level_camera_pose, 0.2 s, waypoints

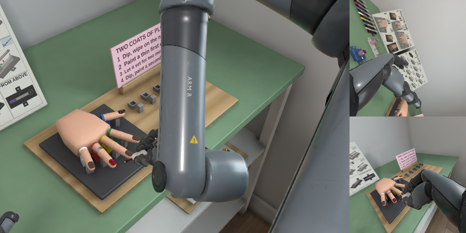R -12 590 508, -68 71 19, 26 -1 97, 8, tips 17 34 124, 24 57 125, 6 59 125, -14 43 56. L -212 435 251, 1 -15 99, 96 -28 -5, 96, tips 17 13 122, 29 -106 123, 6 -107 125, -18 -107 121. Base. Camera 702, 6 69 72, 100 -8 0
R497648377432571519526499597008t500500500i500500500m500500500r500500500 L447609313501485599596472495096t500500500i500500500m500500500r500500500 B500500500

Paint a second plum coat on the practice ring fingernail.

R493649379432571519526499597000t502516495i500493498m500492496r500500501
